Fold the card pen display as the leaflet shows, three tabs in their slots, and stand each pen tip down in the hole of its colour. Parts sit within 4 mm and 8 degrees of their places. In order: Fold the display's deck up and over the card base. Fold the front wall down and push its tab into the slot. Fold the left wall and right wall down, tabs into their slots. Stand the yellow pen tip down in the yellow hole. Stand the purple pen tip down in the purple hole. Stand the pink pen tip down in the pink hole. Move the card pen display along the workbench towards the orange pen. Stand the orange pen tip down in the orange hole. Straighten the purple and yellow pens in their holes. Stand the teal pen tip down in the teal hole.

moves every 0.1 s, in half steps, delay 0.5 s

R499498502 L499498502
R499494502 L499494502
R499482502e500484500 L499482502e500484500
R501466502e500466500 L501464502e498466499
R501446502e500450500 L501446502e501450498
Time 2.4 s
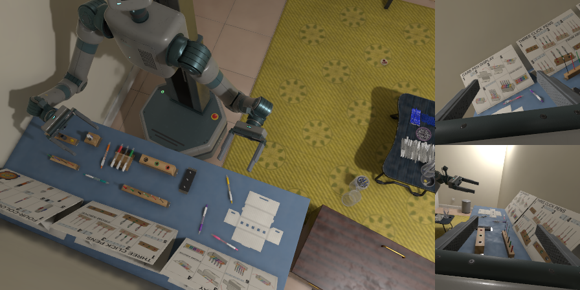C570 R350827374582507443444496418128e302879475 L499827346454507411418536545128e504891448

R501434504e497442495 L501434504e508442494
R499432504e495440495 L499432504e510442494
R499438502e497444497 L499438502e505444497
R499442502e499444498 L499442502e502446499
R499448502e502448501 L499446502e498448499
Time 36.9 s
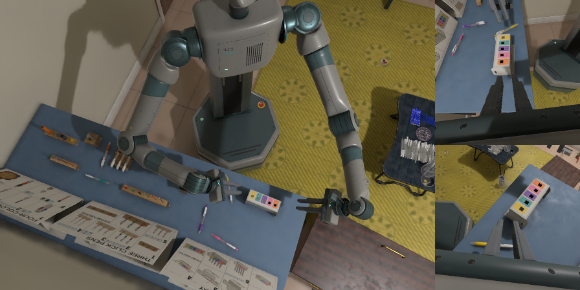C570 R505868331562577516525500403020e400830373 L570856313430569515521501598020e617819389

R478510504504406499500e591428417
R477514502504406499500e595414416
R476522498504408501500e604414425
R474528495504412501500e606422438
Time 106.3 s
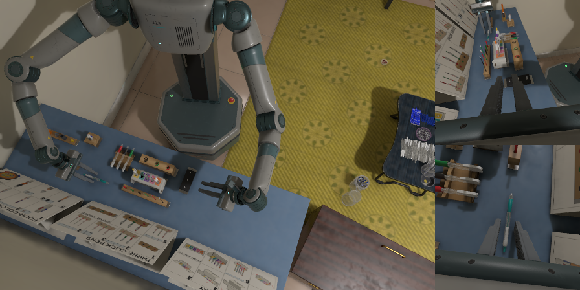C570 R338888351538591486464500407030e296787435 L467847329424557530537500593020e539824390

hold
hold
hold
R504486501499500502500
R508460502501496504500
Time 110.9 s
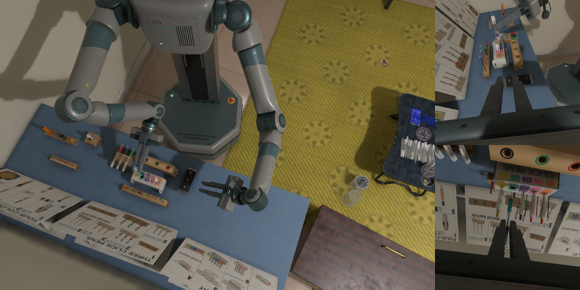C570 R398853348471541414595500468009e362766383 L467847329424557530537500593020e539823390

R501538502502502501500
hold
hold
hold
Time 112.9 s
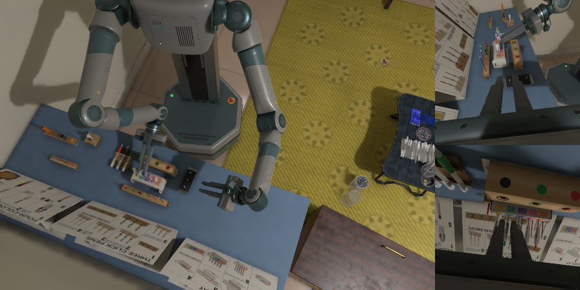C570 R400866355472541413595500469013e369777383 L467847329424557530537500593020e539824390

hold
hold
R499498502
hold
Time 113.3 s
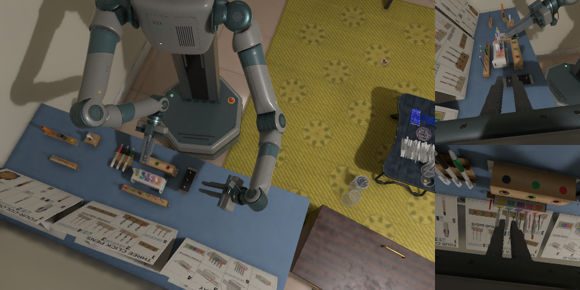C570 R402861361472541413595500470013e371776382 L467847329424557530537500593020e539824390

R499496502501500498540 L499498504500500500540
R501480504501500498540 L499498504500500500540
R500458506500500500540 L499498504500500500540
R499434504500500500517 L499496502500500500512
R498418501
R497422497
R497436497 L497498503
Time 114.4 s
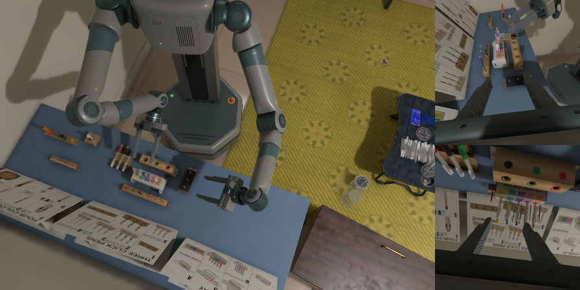C570 R402850361472541413595500470070e368766382 L467847329424557531537500593070e539824390

hold
hold
hold
hold
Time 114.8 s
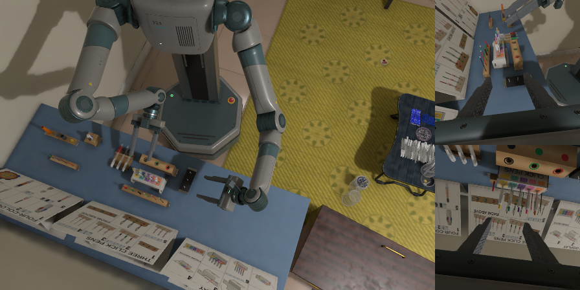C570 R402844360472541413595500469070e367761382 L467847329424557530537500593070e539824390

L497494503
hold
hold
L498496501
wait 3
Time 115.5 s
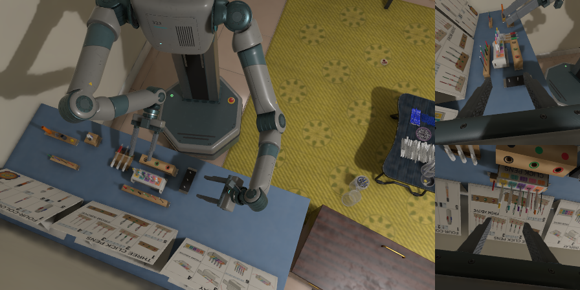C570 R402844360472541413595500469070e368761382 L467847329424557531537500593070e539824390

hold
hold
hold
hold
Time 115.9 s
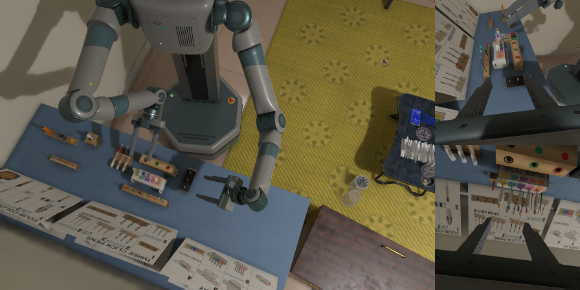C570 R402844360472541413595500469070e368761382 L467846329424557531537500593070e538824390

hold
hold
hold
hold
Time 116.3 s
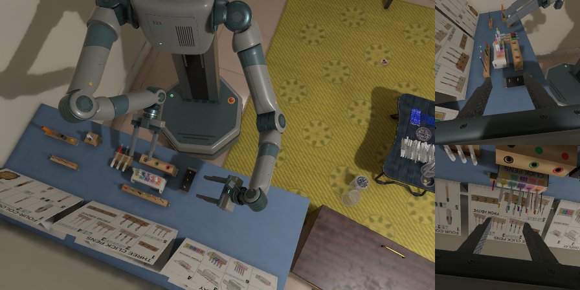C570 R402844360472541413595500469070e368761382 L467846329424557531537500593070e538824390

done
